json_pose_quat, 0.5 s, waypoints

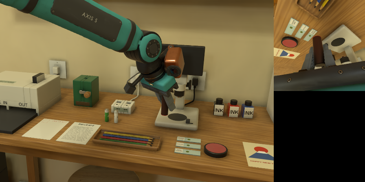R 621 -448 124, 39 -31 -87, 63 77 1, 21. Camera -247 -532 455, 93 20 -32, 21 -98 2
{"arm": {"position": [0.621, -0.448, 0.124], "rotation": [0.245, 0.326, 0.909, -0.084], "gripper": 0.021}}

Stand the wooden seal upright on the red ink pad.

{"arm": {"position": [0.574, -0.585, 0.092], "rotation": [0.241, 0.368, 0.893, -0.100], "gripper": 0.000}}
